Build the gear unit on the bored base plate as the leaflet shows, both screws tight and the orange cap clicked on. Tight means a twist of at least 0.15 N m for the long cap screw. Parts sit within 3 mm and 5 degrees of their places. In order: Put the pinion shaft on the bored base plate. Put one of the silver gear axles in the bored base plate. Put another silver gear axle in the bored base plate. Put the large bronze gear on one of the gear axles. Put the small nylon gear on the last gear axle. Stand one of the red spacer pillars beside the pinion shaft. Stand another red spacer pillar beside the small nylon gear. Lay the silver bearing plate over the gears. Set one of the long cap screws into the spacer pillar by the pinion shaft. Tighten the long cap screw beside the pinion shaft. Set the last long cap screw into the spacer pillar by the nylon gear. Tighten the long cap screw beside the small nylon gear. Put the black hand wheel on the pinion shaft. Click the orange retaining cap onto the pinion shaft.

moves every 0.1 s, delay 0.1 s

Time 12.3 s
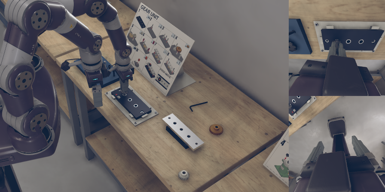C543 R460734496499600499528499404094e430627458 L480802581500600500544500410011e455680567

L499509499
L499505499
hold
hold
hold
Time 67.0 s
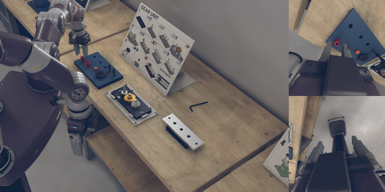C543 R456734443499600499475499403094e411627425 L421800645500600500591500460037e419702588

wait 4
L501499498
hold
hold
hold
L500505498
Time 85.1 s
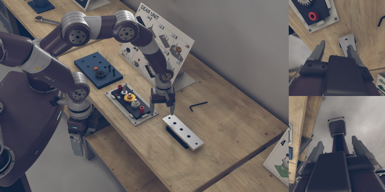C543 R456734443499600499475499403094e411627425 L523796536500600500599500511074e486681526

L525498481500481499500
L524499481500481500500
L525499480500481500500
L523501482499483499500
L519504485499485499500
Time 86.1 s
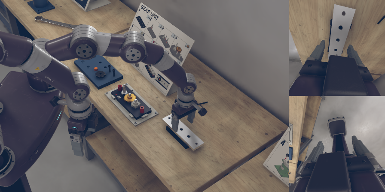C543 R456734443499600499475499403094e411627425 L544799522500600500581500559074e492695516

hold
hold
hold
L499504499
L500511500
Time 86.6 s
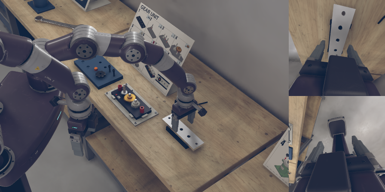C543 R456734443499600499475499403094e411627425 L544799522500600500581500559074e492695517

L501516500500500499500
L501517500
L499516500
L499513500
L499507499
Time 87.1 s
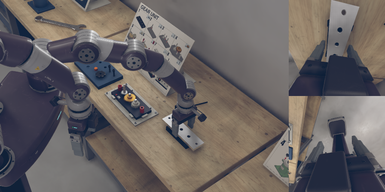C543 R456734443499600499475499403094e411627425 L544808523500600500581500559074e493703517

L499501499
hold
L499499500500500500460
L499499500500500500460
L499499499500500500460
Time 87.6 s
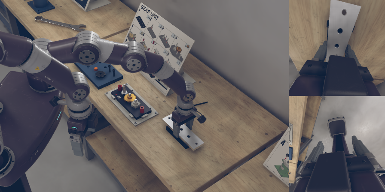C543 R456734443499600499475499403094e411627425 L544810522500600500581500559058e493705517

L499499499500500500490
L499497499500500500490
L499491500500500500490
L498483501
L491477507
L481474514
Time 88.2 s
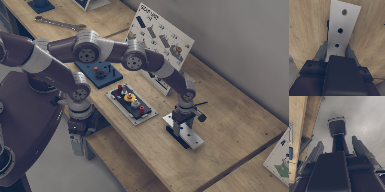C543 R456734443499600499475499403094e411627425 L544807523500600500581500559058e493702517

L471477523
L463483530
L459486533
L459486534
L459486534
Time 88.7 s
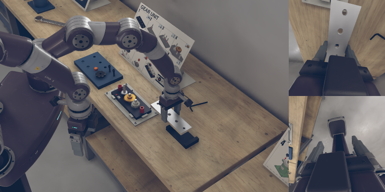C543 R456734443499600499475499403094e411627425 L529798535501600500581499559058e487684525

L458486534
L458485534
L458486534
L458487534
Re500501500 L459489534e481485526
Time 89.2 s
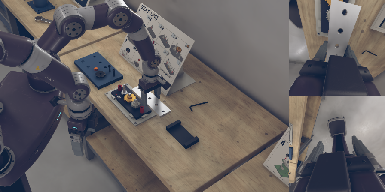C543 R456734443499600499475499403094e411627425 L506791555501600499581499559058e474671541

L461490533
L464493529
L473498521
L482503514
L490504507
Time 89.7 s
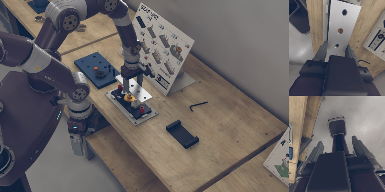C543 R456734443499600499475499403094e411627425 L489788569501600499581500559058e467667550

L496503503
L498501500
hold
L499498499
hold
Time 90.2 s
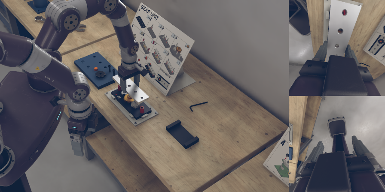C543 R456734443499600499475499403094e411627425 L487790571500600500581500559058e466669552

hold
L499502499
L499506499501500500500
L499509499
L499510499
L499511500
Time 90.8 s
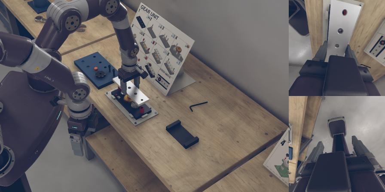C543 R456734443499600499475499403094e411627425 L487794571500600500581500559058e467671552

L499512500
L498511499
L498511499
L499510499
L499508499
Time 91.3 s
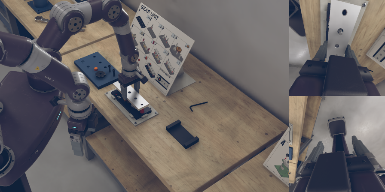C543 R456734443499600499475499403094e411627425 L487801571500600500581500559058e469677554

L499504499
hold
hold
hold
L499503499500500500510
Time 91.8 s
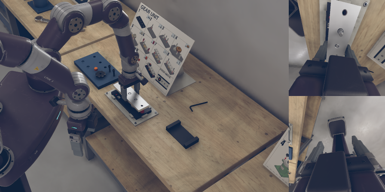C543 R456734443499600499475499403094e411627425 L487803571500600501581500559058e469679554

L499503499500500500509
hold
hold
L498493499
L498486499
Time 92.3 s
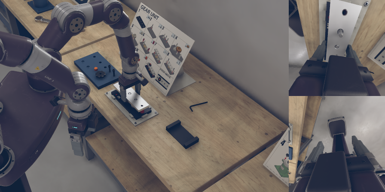C543 R456734443499600499475499403094e411627425 L487804571500600500581500559067e469680554

L498478500
L498473502500501500500
L495474509500502500500
L489480518500502500500
L487487524500503500500
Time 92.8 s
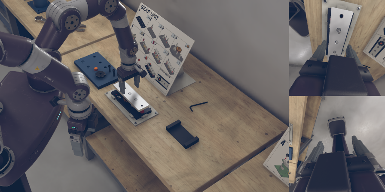C543 R456734443499600499475499403094e411627425 L486792573500600501582499557067e466671554

L487493523
L486497525500502500462
L482499531500503500500
L479500539500503500500
L476502545500504501500
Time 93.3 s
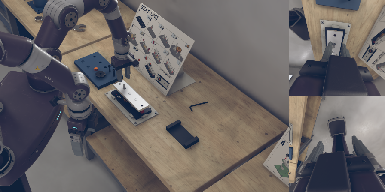C543 R456734443499600500475499403094e411627425 L477790588501600500585499553029e458670561

L474503548501504501500
L473504549501504500500
L474505547501504500500
L476505545501504500500
L480506538501503500500
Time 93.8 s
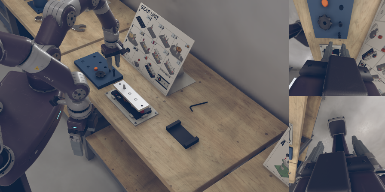C543 R456734443499600500475499403094e411627425 L463793616500600500589500546029e445680576

L486508527501502500500
L491509515
L496507506
L499504501
hold
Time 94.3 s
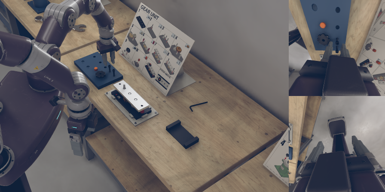C543 R456734443499600499475499403094e411627425 L458797624500600500590500544029e442687580

hold
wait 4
L500500499
hold
L500499499
hold
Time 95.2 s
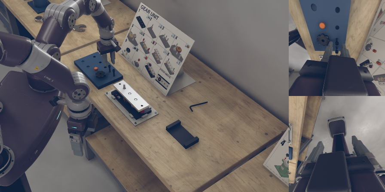C543 R456734443499600499475499403094e411627425 L458797624500600500590500545029e442687580

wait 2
L500504499500501500500
L500508500
L500510500
L499510500
L499505499501500500500
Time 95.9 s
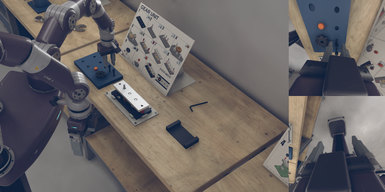C543 R456734443499600499475499403094e411627425 L459800624500600500590500544029e443690581

L499501498
hold
L500499499500500500471
hold
hold
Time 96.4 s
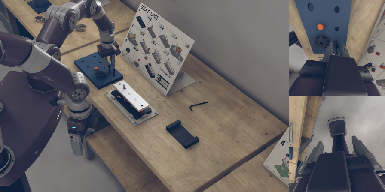C543 R456734443499600499475499403094e411627425 L458802624500600501590500544012e443691581

hold
L499498499
L499492499
L500484499
L500473499
L500466497
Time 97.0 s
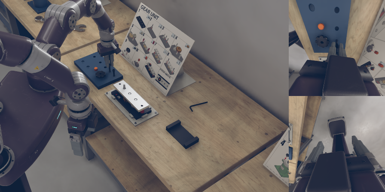C543 R456734443499600499475499403094e411627425 L459799624500600501590499544012e443689580

L502467492
L505472485
L510480473
L515487462
L518490455
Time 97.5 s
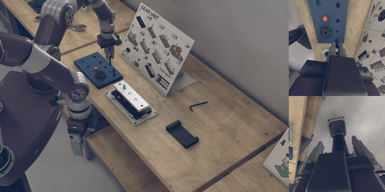C543 R456734443499600499475499403094e411627425 L461784618500600501590499544012e444674575

L519490453
L518491453
L516492457
L512495466
L508500476
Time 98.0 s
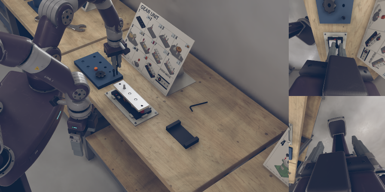C543 R456734443499600499475499403094e411627425 L471780595500600501590499544012e451663563

L505507487
L502512495
L500511498
L499507499
hold
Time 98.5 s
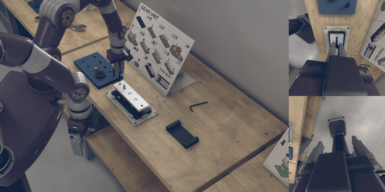C543 R456734443499600499475499403094e411627425 L474784589500600500590500544012e454665561

L499500499
hold
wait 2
L500499499
L500500499
L499502500499500500500
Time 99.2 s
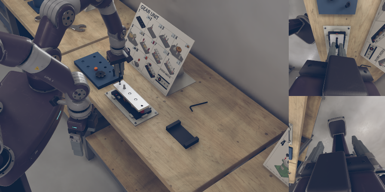C543 R456734443499600499475499403094e411627425 L474785589500600501590500544012e454666561

L499505500
L500507500
L500508499
L499510499
L499512499
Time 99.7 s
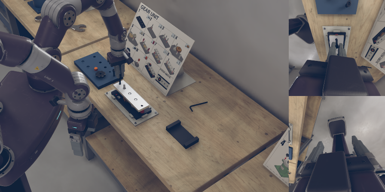C543 R456734443499600499475499403094e411627425 L474788589500600499590500544012e455669563

L499513499
L499514499
L499512499
L499510499
L499509499
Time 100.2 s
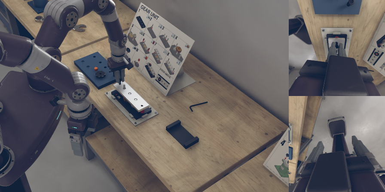C543 R456734443499600499475499403094e411627425 L474796589500600499590500544012e457675565

L499508499
L500504500
hold
hold
hold
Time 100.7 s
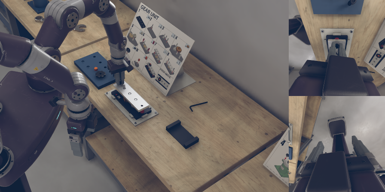C543 R456734443499600500475499403094e411627425 L474798589500600500590500544012e457677565

L500503500500515499500
L500503500500532499500
L500503500501544500500
L500503500501550500500
L500503500500552500500
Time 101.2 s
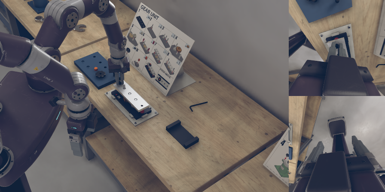C543 R456734443499600500475499403094e411627425 L474798589500600500600500497012e457677565

L500503500500552500500
L500502500500552500500
L500502500500553499500
L500502500501553499500
L500502500501553499500
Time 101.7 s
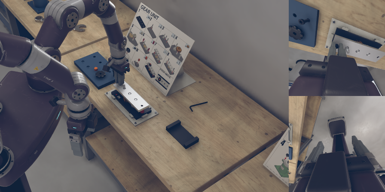C543 R456734443499600499475499403094e411627425 L474798589500600499563499423012e457677565

L500502500501553500500
L500502500501553500500
L500502499500552500500
L500502499500552500500
L500502499500553499500
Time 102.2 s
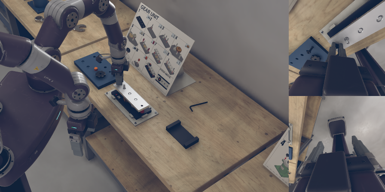C543 R456734443499600499475499403094e411627425 L474798589500600499473499404012e457677565

L500502499500553499500
L500502499501553499500
L500502499501553499500
L500502499500552499500
L500502499500552500500
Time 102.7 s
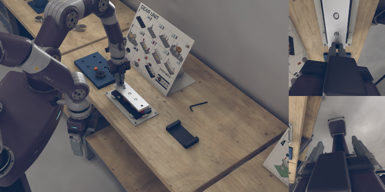C543 R456734443499600499475499403094e411627425 L474798589501600500406500467012e457678565

L500502499501547500500
L500502499500540499510
L500502499500525499509
hold
hold
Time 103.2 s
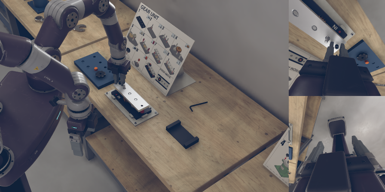C543 R456734443499600499475499403094e411627425 L474799589500600499409501541021e457678565

L499498499500497500500
L499498499500483500500
L499498499500467500500
L499499499500455500500
L500499500500448500500
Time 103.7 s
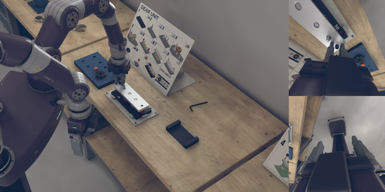C543 R456734443499600499475499403094e411627425 L474799589501600500402501518021e457678565

L500499500500446501500
L499498499500445501500
L499499499500445500500
L499499499500445500500
L499499499500446500500
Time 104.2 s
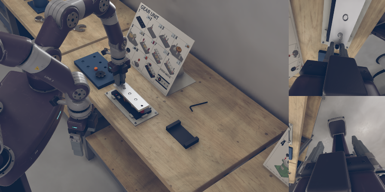C543 R456734443499600499475499403094e411627425 L474799589501600500438500422021e457678565

L499498499499445500500
L499499499499445500500
L500499499500445501500
L500499499500445501500
L499498499500446500500
